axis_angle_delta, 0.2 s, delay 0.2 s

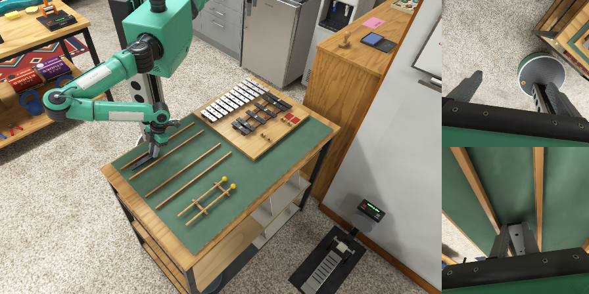R 221 -520 32, -17 -32 -93, 88 -47 0, 23. L 403 397 311, 0 0 -100, 0 -100 0, 110. Base. Camera 788 -1220 1054, -22 62 -76, 94 33 0

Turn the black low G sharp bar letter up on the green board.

right position: 0.1 0.1 3.7; rotation: 0.88 -0.47 0.00 11.8; gripper: 1.3
left position: -0.1 0.0 0.0; rotation: -0.08 -1.00 -0.03 0.1
